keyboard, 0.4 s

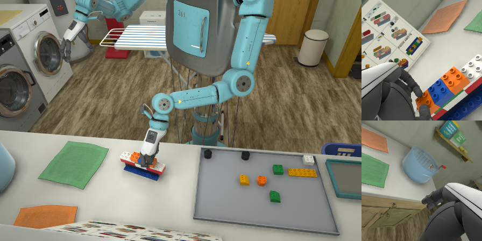R -458 512 994, 0 100 0, -73 0 -69, 96, tips 15 -12 123, 21 106 124, 4 106 125. L -138 728 573, 0 100 0, 37 0 93, 8, tips 17 -31 106, 18 -62 107, 6 -45 63. Base. Camera 794, -3 68 73, 100 5 0

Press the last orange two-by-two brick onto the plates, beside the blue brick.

L> d1 r8 s1 z4 thumb -1 7 2 index -1 -8 2
